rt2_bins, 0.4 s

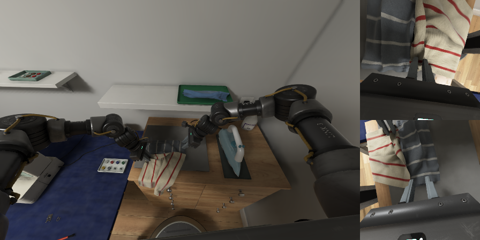R 516 -66 938, 10 49 -86, 99 -15 3, 28. L 476 143 888, -4 -34 -94, -99 15 -1, 12. Base. Head -5 45. Camera 130 -7 1526, 70 -6 -71, -9 -100 0

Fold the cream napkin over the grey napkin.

0 128 128 128 128 128 128 191 129 128 128 128 128 128 239 128 128 128 128 128
